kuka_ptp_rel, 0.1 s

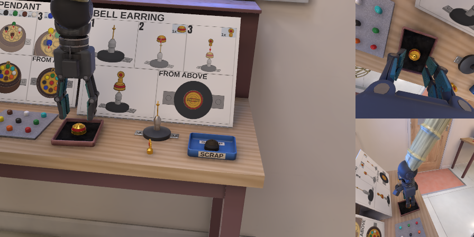R joints 145 0 36 127 -42 -31 -3, 516 38 69, 0 0 -100, 95 -32 0, 52. Torso joints 524. Camera 454 -835 425, 31 86 -40, 95 -32 5

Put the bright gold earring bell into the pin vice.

PTP_REL {A1 -0.64, A2 -0.97, A3 -0.30, A4 -0.27, A5 -0.16, A6 0.89, A7 0.37}
